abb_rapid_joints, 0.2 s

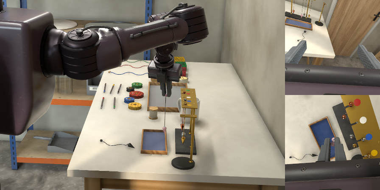R joints 108 53 -117 84 -62 -1 -50, 622 -356 203, 36 -5 -93, -15 -99 0, 9. L joints 69 65 -94 94 -23 61 -118, 461 129 216, -13 -98 -18, -96 8 28, 110. Torso joints 769. Camera -949 -570 750, 93 18 -33, 20 -98 3
T_ROB_R: MoveAbsJ [108.0,53.0,-117.2,84.0,-61.8,-1.5,-50.0], vmax, fine, tool0;
T_ROB_R: g_MoveTo 8.6;
T_ROB_L: MoveAbsJ [69.1,64.6,-93.8,94.1,-22.7,61.3,-118.4], vmax, fine, tool0;
T_ROB_L: g_MoveTo 110.0;
Set_torso [769.2];

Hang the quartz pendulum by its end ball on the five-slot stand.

T_ROB_R: MoveAbsJ [107.0,51.6,-117.5,77.3,-60.4,1.0,-54.4], vmax, fine, tool0;
T_ROB_R: g_MoveTo 5.7;
